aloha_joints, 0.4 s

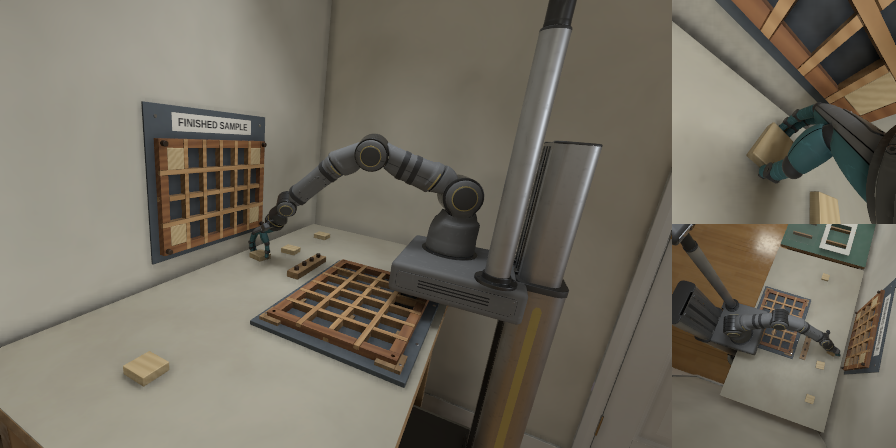R joints -19 63 -13 71 -20 15 47, 653 84 820, 0 0 -100, 98 -22 0, 53, tips 13 5 105, 20 71 106, 6 71 106. Torso joints 581. Base. Camera 0 943 1236, 39 -88 -27, -90 -43 9
[-0.336, 1.094, -0.231, 1.244, -0.356, 0.257, 0.829, 0.66, 0.013, 0.005, 0.105, 0.020, 0.071, 0.106, 0.006, 0.071, 0.106, 0.581, 0.000, 0.000, 0.000]

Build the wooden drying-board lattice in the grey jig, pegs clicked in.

[-0.336, 1.093, -0.230, 1.244, -0.356, 0.257, 0.829, 0.45, 0.014, 0.021, 0.104, 0.020, 0.065, 0.105, 0.005, 0.063, 0.104, 0.581, 0.000, 0.000, 0.000]
